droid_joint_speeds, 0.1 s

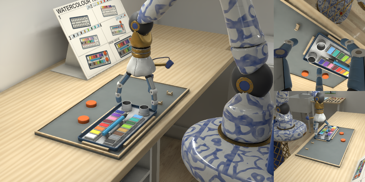R joints 7 13 2 125 -1 42 -94, 412 -29 70, -1 -1 -100, -1 100 -1, 127, tips 0 -72 147, 62 36 147, -62 36 147. Torso joints 527. Base. Camera -178 1164 716, 41 -81 -42, -89 -45 0

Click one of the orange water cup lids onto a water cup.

[-0.03, 0.23, 0.02, -0.35, -0.02, 0.12, 0.05, 0.23, 0.000, 0.017, 0.000, -0.036, -0.016, 0.000, 0.034, -0.015, 0.000, 0.000, 0.000, 0.000, 0.00]
